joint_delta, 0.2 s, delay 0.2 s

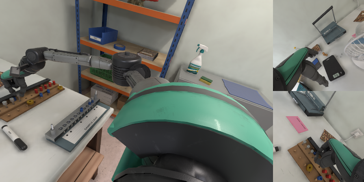R joints 94 59 -88 71 95 -43 -12, 674 -369 811, 4 1 -100, 94 34 5, 2, tips 15 33 124, 16 57 126, 6 44 72, -10 40 64, -21 40 58. L joints 104 53 -45 106 73 -108 41, 516 242 1132, 0 0 -100, -100 0 0, 96, tips 15 12 123, 21 -106 124, 4 -106 125, -13 -107 122, -28 -104 102. Torso joints 165. Base. Head -72 30. Camera 129 -86 1225, 15 -82 -55, -93 -31 22

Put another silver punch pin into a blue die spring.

R556645488678482459552498t501511497i502490497m500500496r500500496l501500496 L498500499500499501500500 B500500500 E500500
